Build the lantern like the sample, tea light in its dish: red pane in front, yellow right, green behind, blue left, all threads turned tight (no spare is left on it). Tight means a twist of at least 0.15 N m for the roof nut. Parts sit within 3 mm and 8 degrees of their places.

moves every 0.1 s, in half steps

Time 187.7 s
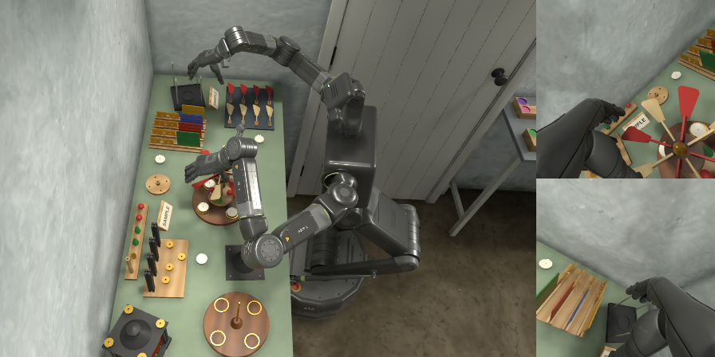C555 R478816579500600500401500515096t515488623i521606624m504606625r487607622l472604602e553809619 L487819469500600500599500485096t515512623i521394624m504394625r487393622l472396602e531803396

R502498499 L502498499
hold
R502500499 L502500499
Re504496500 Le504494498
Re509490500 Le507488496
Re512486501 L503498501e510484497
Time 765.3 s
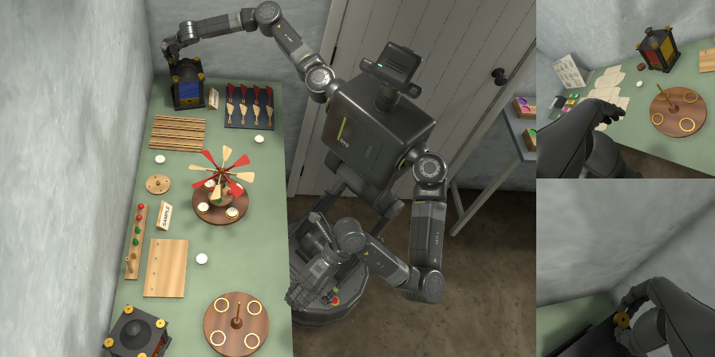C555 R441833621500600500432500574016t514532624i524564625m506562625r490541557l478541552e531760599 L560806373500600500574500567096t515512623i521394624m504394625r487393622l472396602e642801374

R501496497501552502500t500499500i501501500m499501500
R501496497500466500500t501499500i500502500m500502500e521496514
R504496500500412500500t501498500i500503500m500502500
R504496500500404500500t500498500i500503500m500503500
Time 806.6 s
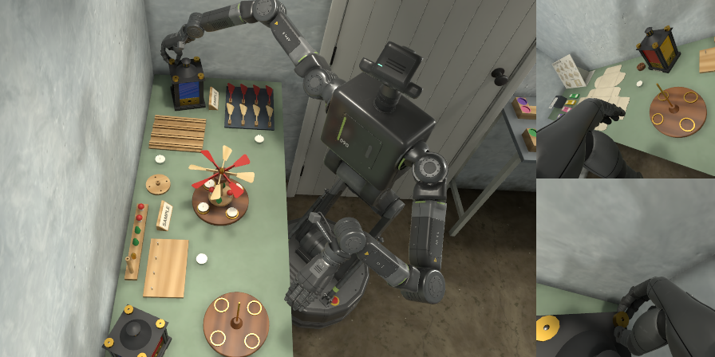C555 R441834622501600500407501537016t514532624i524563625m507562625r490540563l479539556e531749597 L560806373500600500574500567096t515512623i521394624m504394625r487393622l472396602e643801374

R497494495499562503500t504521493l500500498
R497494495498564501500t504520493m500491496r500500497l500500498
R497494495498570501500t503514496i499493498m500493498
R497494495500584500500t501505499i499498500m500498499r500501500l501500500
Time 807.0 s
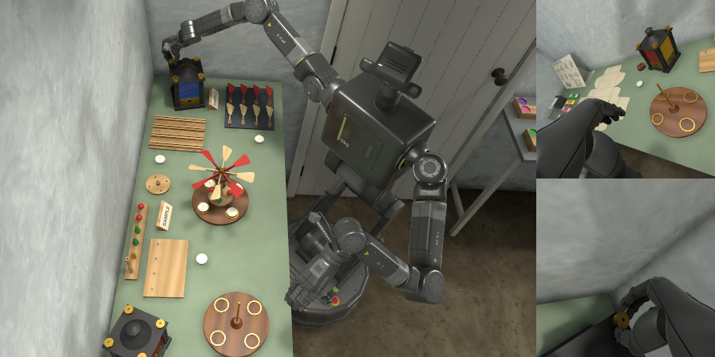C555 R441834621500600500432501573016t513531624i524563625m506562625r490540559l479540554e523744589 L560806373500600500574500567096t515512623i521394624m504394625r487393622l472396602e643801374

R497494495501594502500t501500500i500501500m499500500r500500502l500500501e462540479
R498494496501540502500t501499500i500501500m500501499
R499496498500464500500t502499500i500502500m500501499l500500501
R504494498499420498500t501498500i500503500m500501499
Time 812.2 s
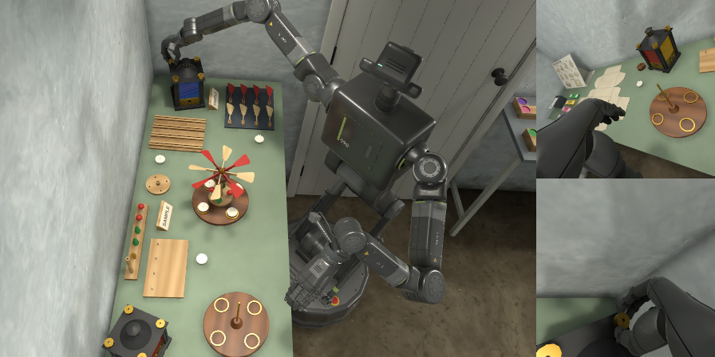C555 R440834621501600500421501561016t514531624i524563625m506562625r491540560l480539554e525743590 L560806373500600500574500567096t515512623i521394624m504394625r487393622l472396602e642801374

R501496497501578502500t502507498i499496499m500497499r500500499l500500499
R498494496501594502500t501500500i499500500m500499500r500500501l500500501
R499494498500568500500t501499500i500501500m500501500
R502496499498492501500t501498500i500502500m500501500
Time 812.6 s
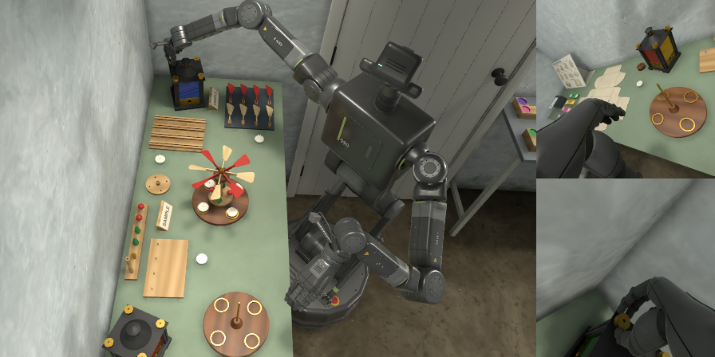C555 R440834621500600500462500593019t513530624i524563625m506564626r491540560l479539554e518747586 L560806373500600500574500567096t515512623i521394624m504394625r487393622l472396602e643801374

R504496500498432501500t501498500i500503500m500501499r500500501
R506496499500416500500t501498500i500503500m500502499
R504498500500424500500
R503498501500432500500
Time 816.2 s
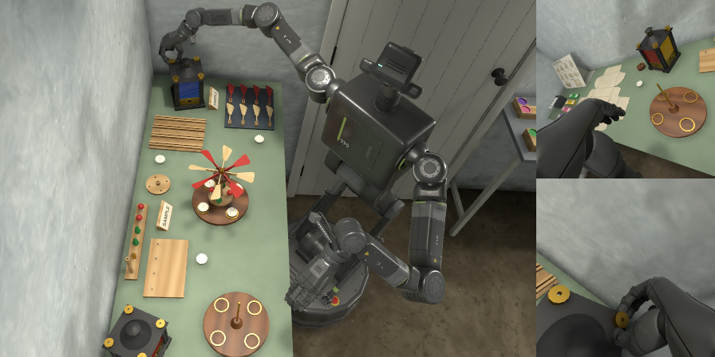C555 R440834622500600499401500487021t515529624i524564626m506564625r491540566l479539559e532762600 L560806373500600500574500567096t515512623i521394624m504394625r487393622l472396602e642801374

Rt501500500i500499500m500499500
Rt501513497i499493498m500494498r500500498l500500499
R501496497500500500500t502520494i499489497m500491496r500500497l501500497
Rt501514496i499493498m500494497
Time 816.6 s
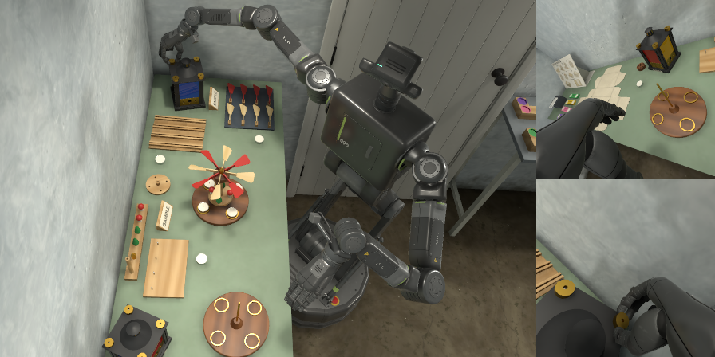C555 R440834622500600500402500481017t515531624i524563625m506562625r491540564l479539558e532763600 L560806373500600500574500567096t515512623i521394624m504394625r487393622l472396602e643801374

Rt502514496i499492498m500494497r500500497l501501497
R501496497t502515495r500500497l501501497
R501498497502520499500t502514495
R502498499502546499500t502513496i499493498r499500497l500500498
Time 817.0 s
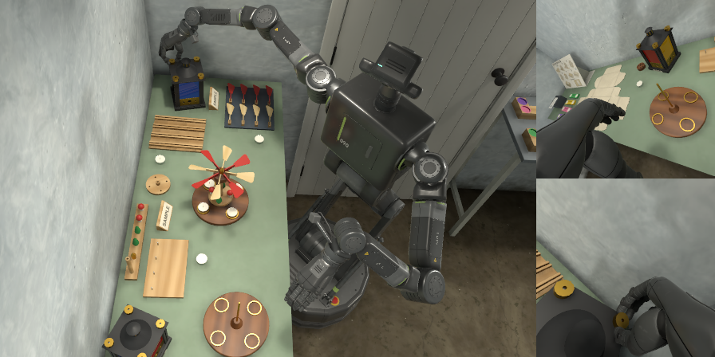C555 R440834622500600500401500485017t515530624i524562625m506561624r491540561l479540555e532762600 L560806373500600500574500567096t515512623i521394624m504394625r487393622l472396602e642801374

R503496496500562500500r499500497l500500498
R501496497500564500500l500500498
R501496497500560500500r500501498l500501498
R500496496500558500500t503514495i498493497e469444464
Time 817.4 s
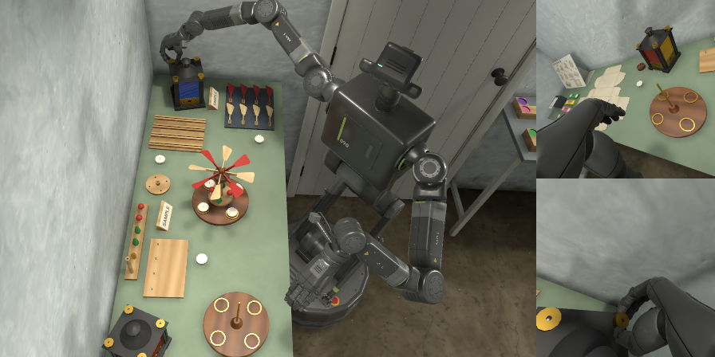C555 R440834622501600500404501527017t515530624i524562625m507562625r490540558l479540552e532752598 L560806373500600500574500567096t515512623i521394624m504394625r487393622l472396602e642801374

R500496496501558502500t503517495i498491497m499492497r500501499l500501499
R500496496501560502500r500501499
R500496496498562501500t503521494i498489497m499490497l500501499
R500496496498568501500t503518495i498490497m500492497
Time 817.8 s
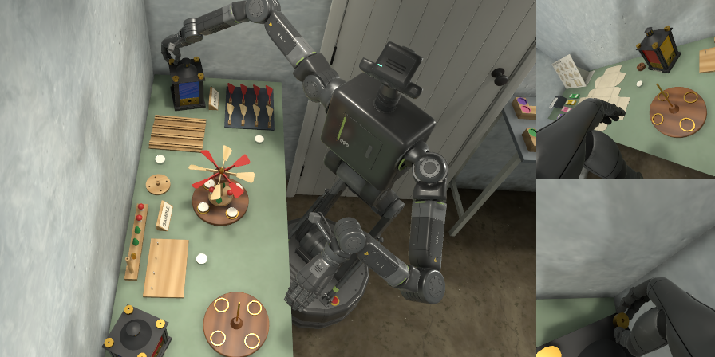C555 R440834621500600500422500562016t514531624i524562625m506561625r490541557l478541551e524743590 L560806373500600500574500567096t515512623i521394624m504394625r487393622l472396602e642801374

R500496496500582500500t502507498i499496499m500496499
R498498496500596500500t501499500i501500500m500500499r500499501l500499501e459534471
R499498498500556500500t501498500i500501500m500501500
R501496497500476500500t502498500i500502500m500501499
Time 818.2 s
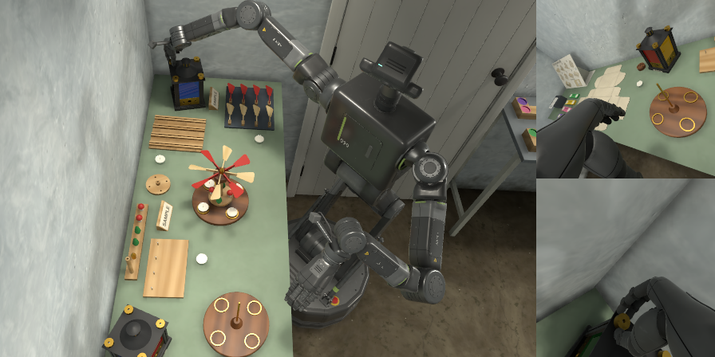C555 R440834621500600500463500593020t513529624i524563625m506563625r490541557l478541552e517746585 L560806373500600500574500567096t515512623i521394624m504394625r487393622l472396602e643801374

R504496498500424500500t501498500i500503500m500502500
R507496501498420501500t500498500i500504500m500502499
R505498502498430501500
R503496501500436500500
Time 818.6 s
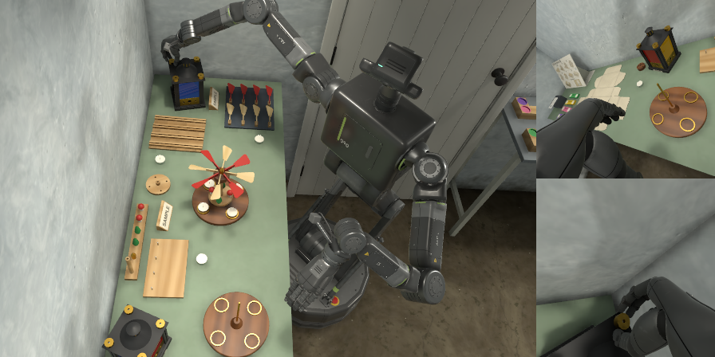C555 R440834621500600499422500562025t514527624i524567625m506566625r490540558l478541552e524743590 L560806372500600500574500567096t515512623i521394624m504394625r487393622l472396602e643801374

R503498501502440499500m500501500
R503498501502442499500t501499500r500500502l501498502
R502498499500442500500i500501500m501502501r500501505l501497503
R502498499500442500500r500500505l501499505
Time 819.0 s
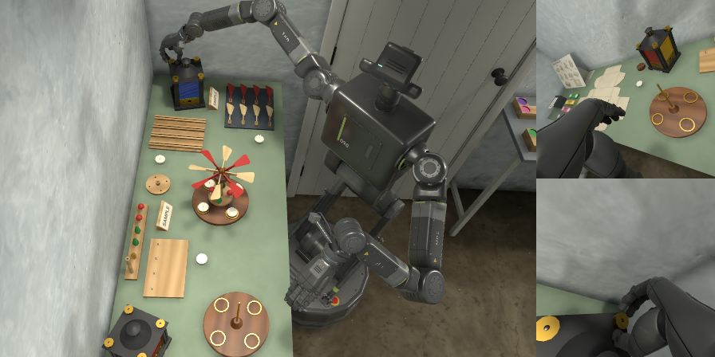C555 R440834622500600500404500527027t515526624i524567625m506567625r490540560l479539554e532751598 L560806373500600500574500567096t515512623i521394624m504394625r487393622l472396602e642801374

R501498497500440500500t500504500i500495500m500496500r500500507l500500506
R500498496500434500500i500495500m500495500
R498496496501454502500t500504500i500495500m500495500
R500496496501506502500t500499500i500498499m500501500
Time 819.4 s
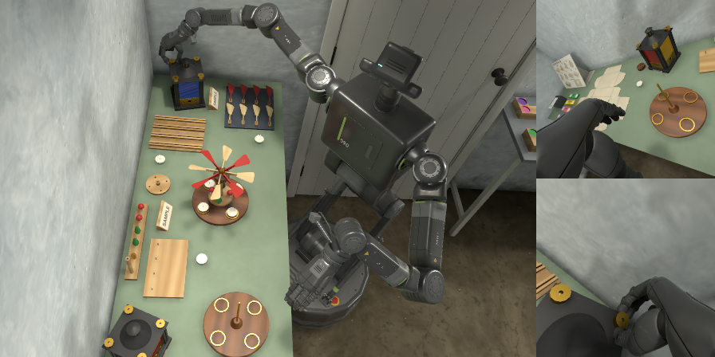C555 R440834622500600499401500490021t515529624i524565626m506564625r490540566l478539559e532762600 L560806373500600500574500567096t515512623i521394624m504394625r487393622l472396602e642801374

R503494496502548499500t501507498i499496499m500498499r500500499l500500499
R503494496502560499500t502520493i498491497m500492496r500500497l501500497
R501494497501558502500t503530488i498484494m499486493
R499494498501558502500t503520493i498487496m499490496r500500497l501501497
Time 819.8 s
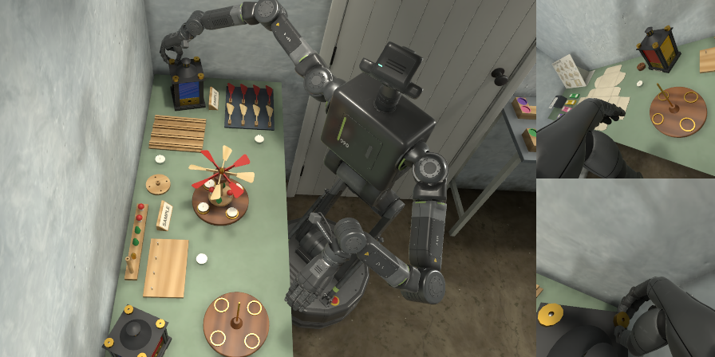C555 R441834621501600500403501523016t514532623i524564625m506562624r490540564l479539557e532752599 L560806372500600500574500567096t515512623i521394624m504394625r487393622l472396602e643801374

R498494496500556500500r500500497l501501497e462448459
R498494496500558500500t504519494m500492497
R500496496499562503500t504518494i498489496m500493497r500500497l500500498
R501496497499566503500i499490497r500500497l500500498
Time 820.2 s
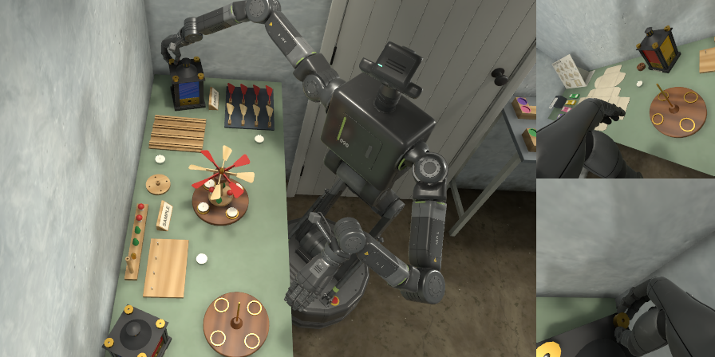C555 R440834621500600500419500559016t513531623i524563625m506562624r491540561l479540554e524743590 L560806373500600500574500567096t515512623i521394624m504394625r487393622l472396602e642801374

R501496497500574500500t503510497i499495498m500496498r500500499l500500499
R499496498500590500500t501501500i500499500m500499500r500500501l500500501
R499496498500578500500t502499500i499501500m500500499
R502496499500510500500t503499500i500502500m500500499
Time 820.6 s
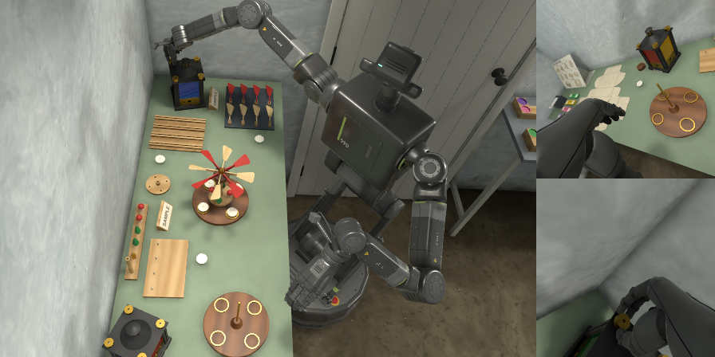C555 R440834621500600500461500592019t511529624i524562625m506564625r491540560l479540554e518746585 L560806372500600500574500567096t515512623i521394624m504394625r487393622l472396602e642801374

R504498500500442500500t503499500i500503500m500501499r500500501
R506496499500418500500t501498500i500504500m500501500
R507496501500424500500t500498500m500502500
R504498503500432500500
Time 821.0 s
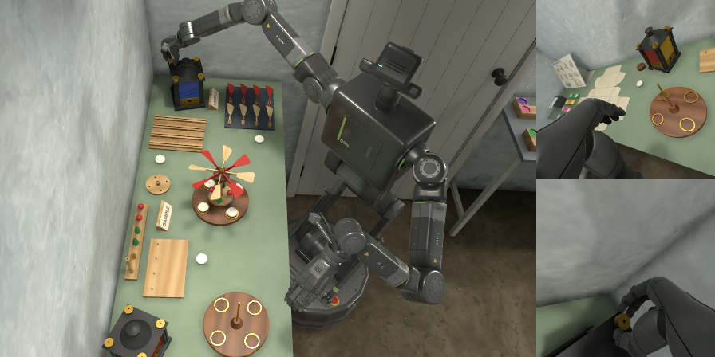C555 R440834621500600500425500566024t514527624i524566625m506566624r491540561l479540555e523743589 L560806372500600500574500567096t515512623i521394624m504394625r487393622l472396602e643801374

R503498501500438500500i500501500
R502498499500442500500t500499500i500501500m500501500r500500502l500500502
R502498499500444500500t501499500l500499503
R502498499500442500500m500502501r499500503l500499504
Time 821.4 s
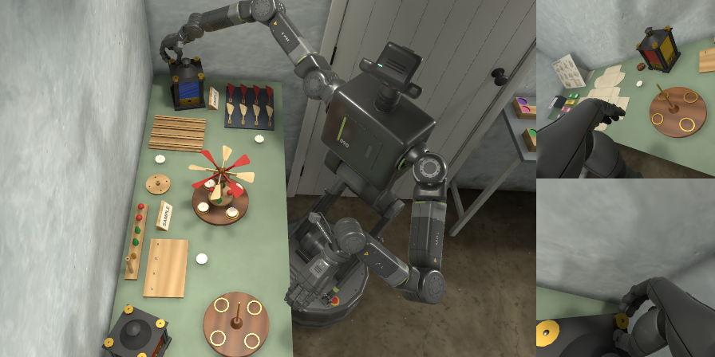C555 R440834622500600499405500531026t514526624i524568625m506567624r491540563l479540556e531750598 L560806373500600500574500567096t515512623i521394624m504394625r487393622l472396602e642801374

R501498497502442499500t501501501i500498500m500499501r499500503
R500498496502436499500t501503501i500496500m500497501l500500502
R500496496500440500500t500504500m500496500
R498496496501482502500t500505500i500496500m500496500
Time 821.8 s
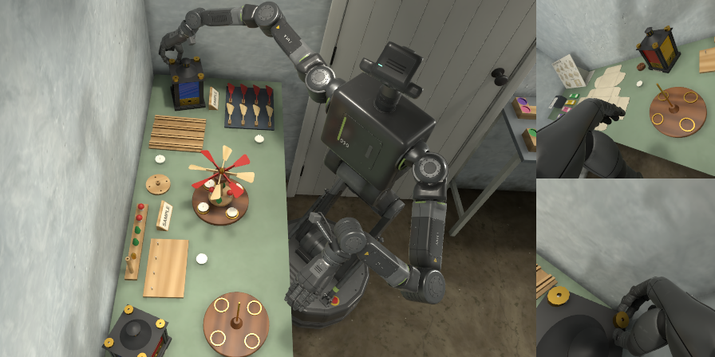C555 R441834622501600500400501495023t515528625i524566625m506565625r490540566l478539559e533761600 L560806373500600500574500567096t515512623i521394624m504394625r487393622l472396602e643801374

R501496497501532502500t501507498i500497499m500497499
R503494496502558499500t502517495i499493498m500493497r500500497l501501498
R503494496500562500500t503527490i498489496m500490495
R498494496501558502500t504523491i498488496l501500497
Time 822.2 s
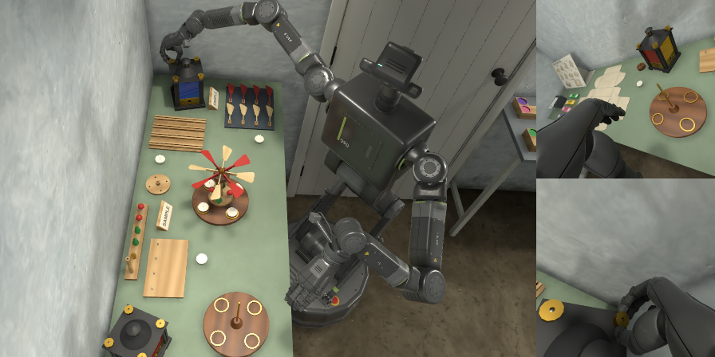C555 R441834622501600500402501519016t513533623i524564625m506562625r490540564l479540558e533754599 L560806373500600500574500567096t515512623i521394624m504394625r487393622l472396602e643801374

R498494496501558502500t505518494i498489497m500491496r500500497l501500498e465444462
R498494496501558502500t507519493m499490496l500500498
R498494496498562501500t508521493r500500497l500500498
R500496496498564501500t509520493r500500497l500500498
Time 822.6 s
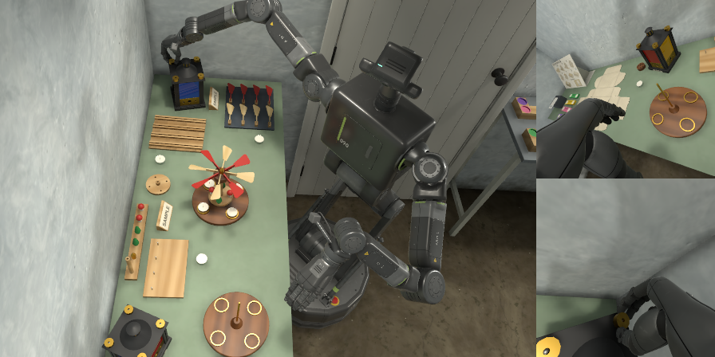C555 R440834621500600500417500556015t510532623i524562625m506562625r490540561l479540555e525744591 L560806373500600500574500567096t515512623i521394624m504394625r487393622l472396602e642801374

R501496497500570500500t508514496i499494498m500493497
R499496498500584500500t503505499i500498499m500497499r500500501l500500501
R498496496500596500500t501499500i500501500m501500500
R501496497501564502500t503498500i500502500m500501500
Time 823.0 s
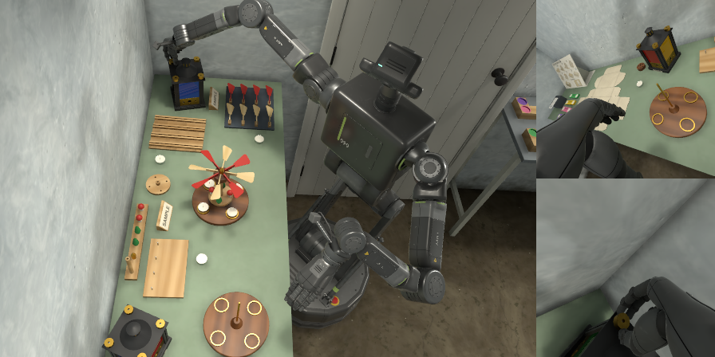C555 R440834621500600500458500591017t507531623i524562625m506564625r490540560l478540555e518746585 L560806373500600500574500567096t515512623i521394624m504394625r487393622l472396602e642801374

R504496498500512500500t503498500i500503500m500501499
R504496500500478500500t501498500i500503500m500501499
R504496500500466500500t501497500i500504500m500503499e510480502
R504498500500464500500i500502500
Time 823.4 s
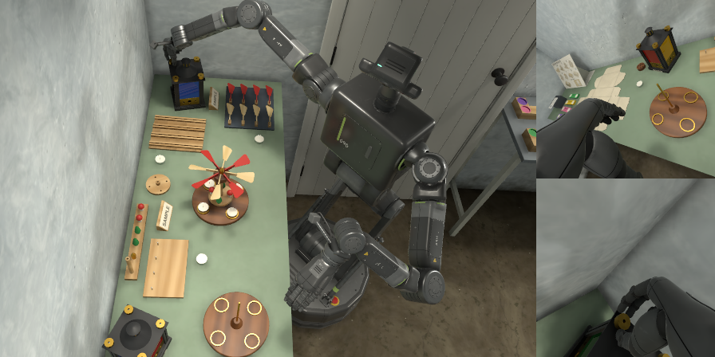C555 R440834621500600500454500589023t510528623i524566625m506566624r490540561l478540555e519745585 L560806372500600500574500567096t515512623i521394624m504394625r487393622l472396602e642801374

R504498498500464500500m500502500
R502498499500462500500t502498501i500501501m500500501r500500502l500500502
R502498499500452500500t503499501m500500501
R503496501500442500500t503499501r500500502
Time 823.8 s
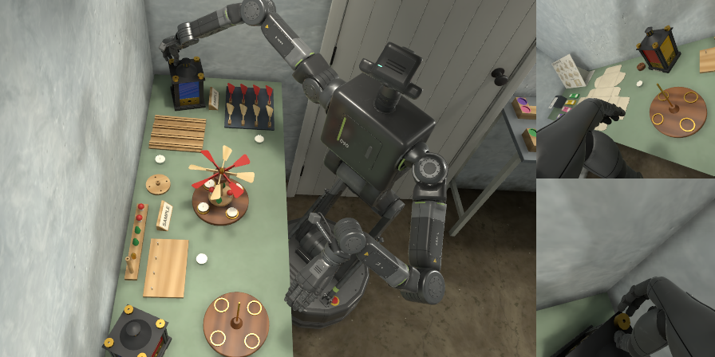C555 R440834621500600500431500573027t512526624i524568626m506568625r490540562l478540557e522743587 L560806372500600500574500567096t515512623i521394624m504394625r487393622l472396602e642801374

R503496501500436500500t503500500r500500502l501500502
R503496501500438500500r500500502
R503498501500442500500r500500502
R502498499500442500500r500500502l500500501
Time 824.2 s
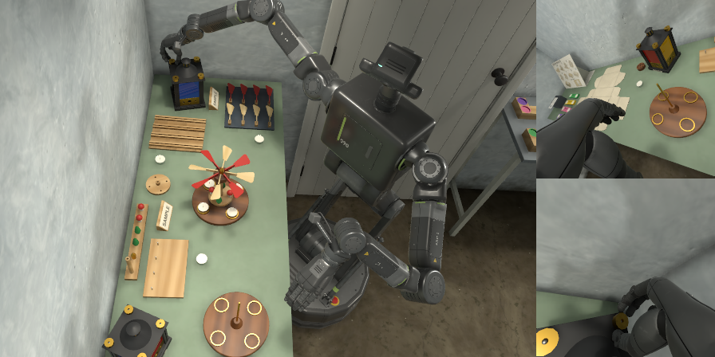C555 R440834622500600499408500538027t515526624i524568626m506568625r490540565l479540559e530748596 L560806373500600500574500567096t515512623i521394624m504394625r487393622l472396602e642801374

R501498497502442499500
R500498496502440499500t500503500i500495499m500496500
R500498496500436500500t500504500i500494499m500495500
R499496498501438502500t500504500i500495500
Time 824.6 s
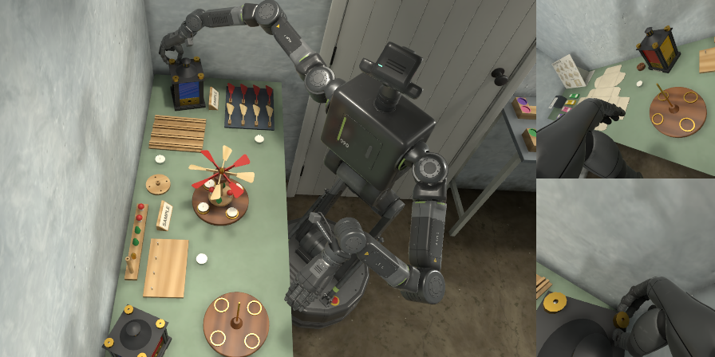C555 R441834622501600500400501498022t515528624i524565625m506565625r490540566l478539559e533759601 L560806373500600500574500567096t515512623i521394624m504394625r487393622l472396602e642801374

R498494496501460502500t500502500i499500500m500499500
Rt501510497i499496498m500496498r500501499l500500499
Rt502520493i498491496m500492496r500500497l500500497
Rt502516495i499493498m500494497l501500497
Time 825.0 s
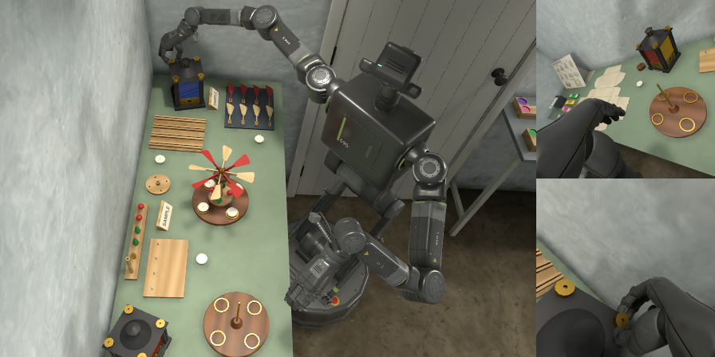C555 R440834622500600500402500480017t515531624i524563625m506562624r490540565l478540558e532763600 L560806373500600500574500567096t515512623i521394624m504394625r487393622l472396602e642801374

R501496497t502518494i499491498m500493497r500500497
R501496497500520500500t503521493i498489497m500492497r500500497l501501498
R501496497500546500500t503522492i498488496m500490496l501501498
R501496497500562500500r500500497l500500498
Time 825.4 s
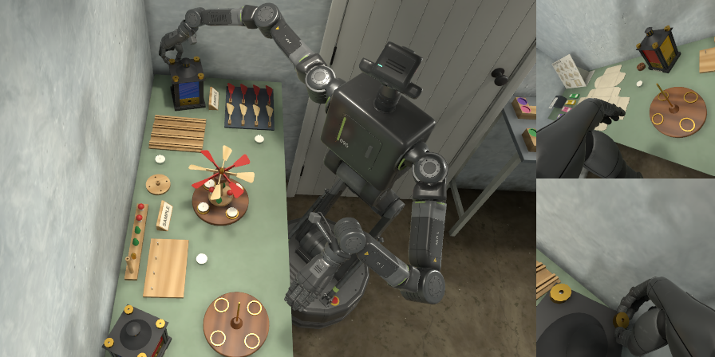C555 R440834622500600500400500495016t512531624i524562625m507562624r490540561l479540555e533760601 L560806373500600500574500567096t515512623i521394624m504394625r487393622l472396602e642801374

R501494497500562500500t506523492m499489496r500500497l500500498
R501494497500560500500t508524491m499488495l500500498e479440475
R501496497500558500500t510524492i498490497r500501497l500501498
R502496499500558500500t510520494i498493498m499489496l500501498
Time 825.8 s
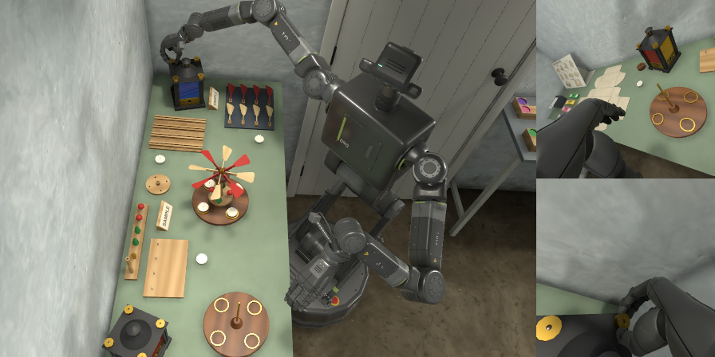C555 R440834621500600500405500530015t510531623i524560624m507563625r490540559l479540553e530749597 L560806372500600500574500567096t515512623i521394624m504394625r487393622l472396602e642801374

R502496499500560500500t510518495
R502496499500564500500t511515496i498495499m499492497r500501499l500501499
R503496501500568500500t510512497i499496499m500493497
R503496501501562502500t505506499i499499500m500496499
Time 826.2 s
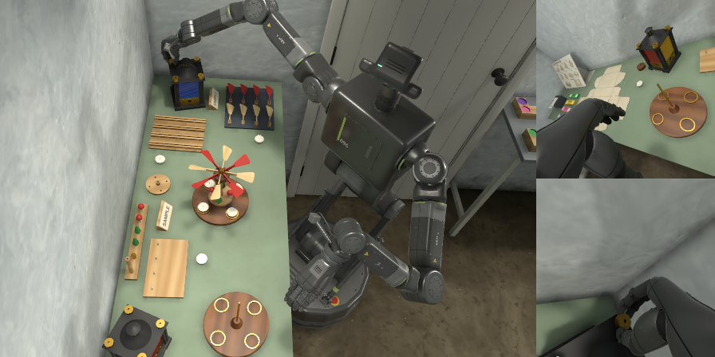C555 R440834620500600499428501570016t510532624i524560625m506565626r490541557l478542551e522743588 L560807372500600500574500567096t515512623i521394624m504394625r487393622l472396602e642801374

R504498503501550502500t500500499i500501500m500499500r500499500l500499500e477506480
R504498503500542500500t499499500i500502500m500500499
R506498504499538498500i500502499m500501499
R504498500500536500500t498499500i500502500
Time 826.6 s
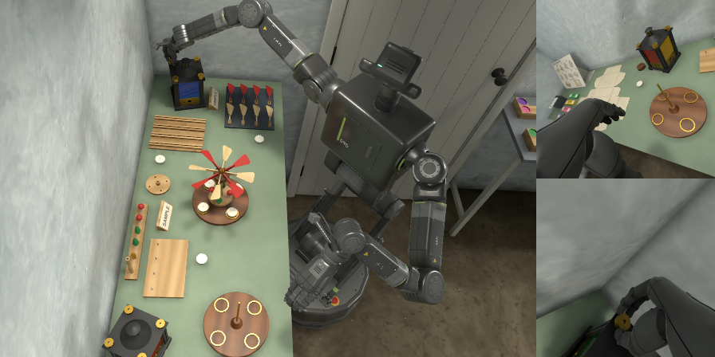C555 R440834621500600500453500588020t511529624i524562625m506566625r491540557l478541551e519745585 L559807372500600500574500567096t515512623i521394624m504394625r487393622l472396602e642801374

R504498498500536500500t499497499i500504500m500503500
R503498496500524500500t499497499i500504500
R502498499500476500500
R502496499500426500500t501498500r500500502l501500501
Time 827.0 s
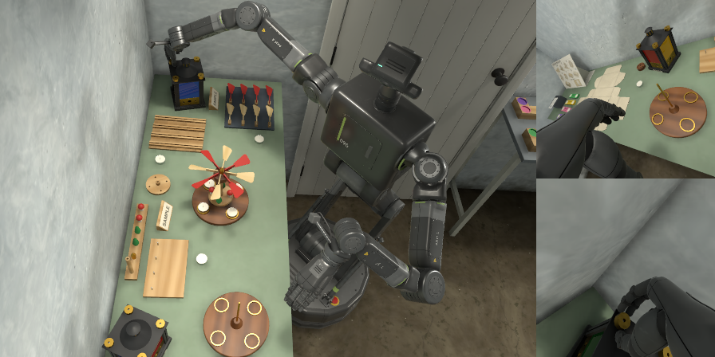C555 R440834621500600500462500592026t510526623i524566625m506568625r491540557l478541551e518746585 L559807372500600500574500567096t515512623i521394624m504394625r487393622l472396602e642801374

R504496500500412500500t503499501i500501501r500499503l500500501
R504496500500422500500i500502501r499501505l501499505
R503498501500432500500t503500501r500500506l500499504
R503498501500438500500r500500504
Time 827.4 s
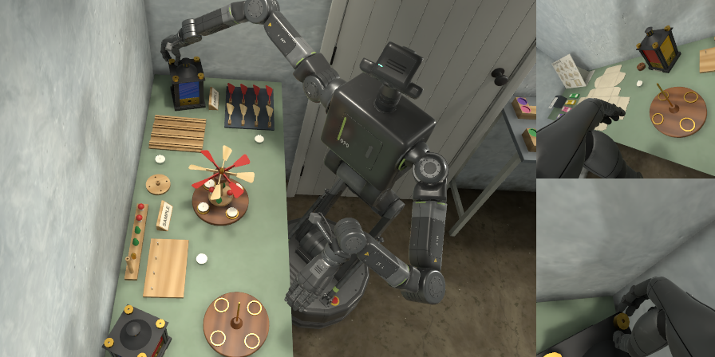C555 R440834621500600500419500558028t513525624i524568625m506569625r490540562l479540555e525744591 L560806372500600500574500567096t515512623i521394624m504394625r487393622l472396602e643801374

R503498501500442500500r500499503l500500502
R502498499500444500500t501500500r500500502
R501496497500442500500l500500502
R501496497500440500500t501502500i500497500m500498500r500501502l501499503
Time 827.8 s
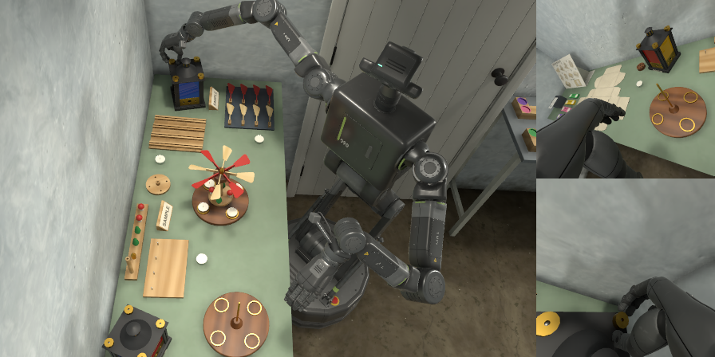C555 R441834622501600499403501522028t515525624i524568625m506569625r490540565l478540557e532753599 L560806373500600500574500567096t515512623i521394624m504394625r487393622l472396602e642801374

R501498497500436500500t500505500i500495500m500495500
R498498496501438502500t500505500i500495500
R497496495501476502500t500505500i500499500m500495500
R500494496503526501500t501505499i499496499m500498499r500500499l500500499
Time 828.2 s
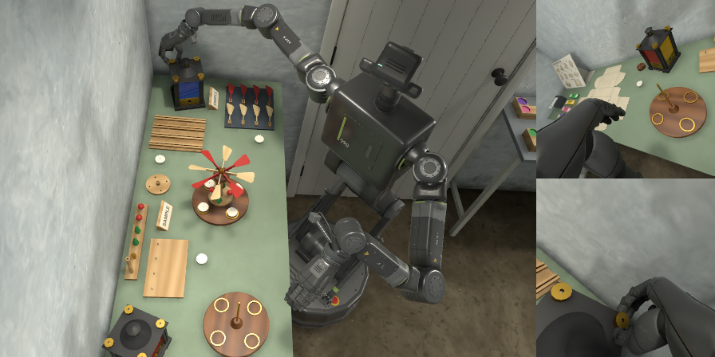C555 R440834622500600499401500488020t515529625i524564626m506564625r490540566l479539560e532762600 L560806373500600500574500567096t515512623i521394624m504394625r487393622l472396602e643801374

R503494496502556499500t502515495i498492497m500495497r500500497l500500498
R503494496501560502500t502516494m499495497l500500497
R500494496501558502500t503515495i499490497m499492497r500500497
R498494496500558500500t506517495i499490497m499491497r500500497l501501497e467442461
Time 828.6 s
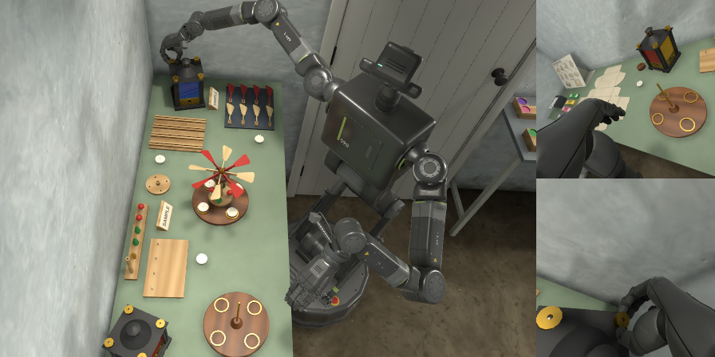C555 R441834622500600500404500526016t511532623i524563625m506563624r490540563l479539557e532751598 L560806373500600500574500567096t515512623i521394624m504394625r487393622l472396602e643801374

R498494496500560500500t508521493i498487496m500488496r500500497
R500494496498562501500t510524491r500500497l501501498
R500494496501562502500t509520493i497491497m500491496l500500498
R501496497500576500500t504508498i499497499m500496498r499500500l500500499
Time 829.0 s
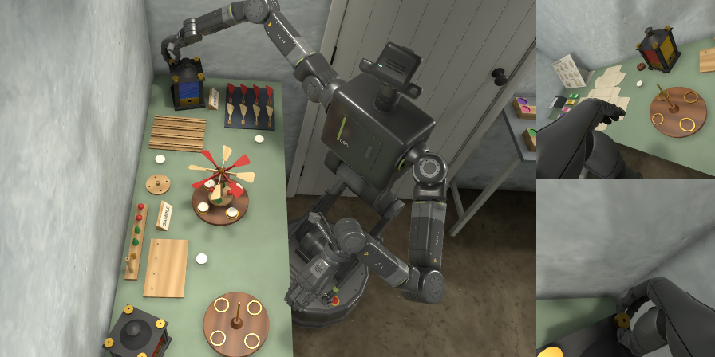C555 R440834621500600500422500563014t510532623i525560625m506563625r491540560l479540554e523742589 L560806372500600500574500567096t515512623i521394624m504394625r487393622l472396602e642801374

R502496499500590500500t500499500i500502500m499499499r500500502l500500501
R503496501500546500500t501497500i500503500m499499499r500500502
R503496501500470500500t502497500i500503500m499499499
R504496500498426501500t502498500i500503500m500501499
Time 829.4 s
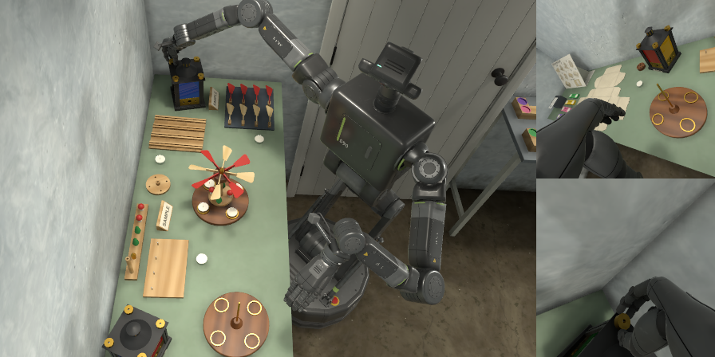C555 R440834621501600500440500580019t508529623i525563625m505564625r490540562l479540555e520743586 L559807372500600500574500567096t515512623i521394624m504394625r487393622l472396602e642801374

R504496500499428503500t502497500i500504500m500503499
R503498501501438502500m500502500
R502500499500442500500t503498501m500502501r500500502l500500502
R502498499500444500500t504499501i499502501m501501501
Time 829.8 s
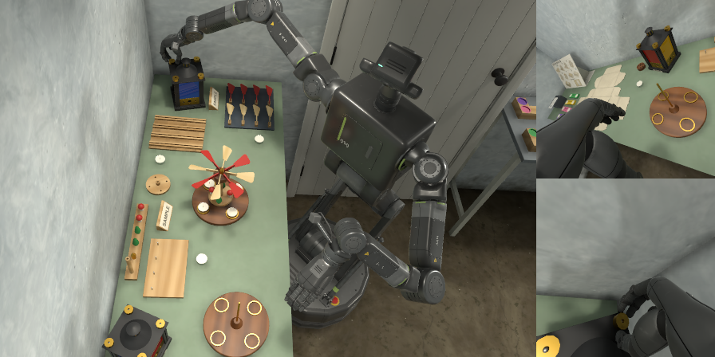C555 R440834621500600500413500549025t510527623i525566625m505566624r490540562l479540555e528746594 L560806373500600500574500567096t515512623i521394624m504394625r487393622l472396602e642801374

R502498499500442500500t504499501m501501501r500500502
R502496499502442499500m501501500r500500502l500500502
R501498497502440499500t502504500i500496500m500496500r500500502l500499503
R500498496500436500500i500494500m500495500l500499502
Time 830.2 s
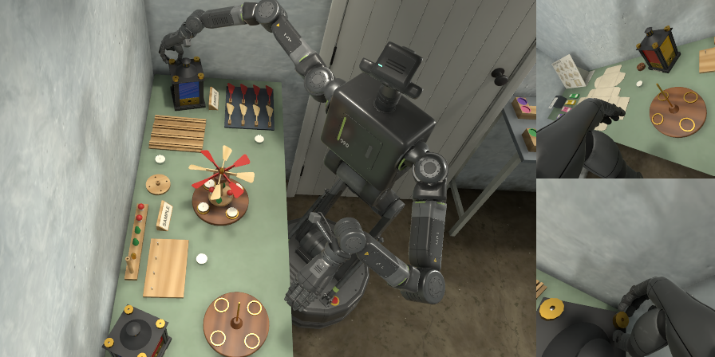C555 R441834622501600500401501512027t514526624i524568626m506568625r490540565l479540558e533757600 L560806373500600500574500567096t515512623i521394624m504394625r487393622l472396602e642801374

R498496496501444502500t501505500
R498494496501464502500t501500500i499498499m500500499
R501496497t501509497i499495498m500497498r500500499l500500499
Rt502520493i498490496m500492496r500500497l501500497
